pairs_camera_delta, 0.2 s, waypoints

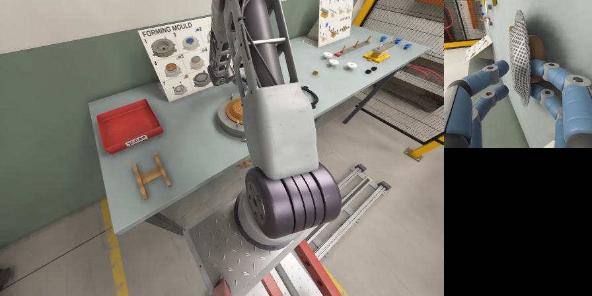R 171 -393 805, 76 -26 60, -28 70 66, 23, tips 18 -18 147, 18 21 147, -18 21 147, -18 -21 146. Base. Camera 490, 0 -57 -82

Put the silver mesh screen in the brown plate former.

position x=-1 y=+1 z=+2 grip=-9 thumb thumb_x=+0 thumb_y=+4 thumb_z=+0 index index_x=+0 index_y=-5 index_z=+0 middle middle_x=+0 middle_y=-5 middle_z=+0 ring ring_x=+0 ring_y=+5 ring_z=+0 | base forward=+0 left=+0 turn_left=+0.0
